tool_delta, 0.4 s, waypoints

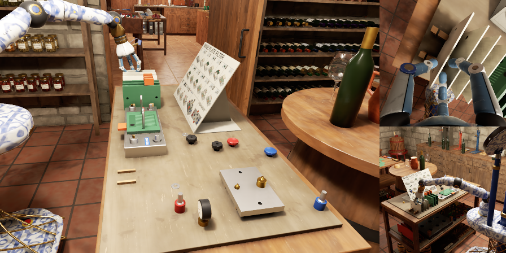R -270 362 1311, 29 95 10, 22 3 -97, 26, tips 0 -21 147, 18 11 146, -18 10 146. Base. Camera 479, 2 45 89, 100 -4 0

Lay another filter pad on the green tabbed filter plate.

R500500500500500500493t500504500i497498500m503498500 B500500500
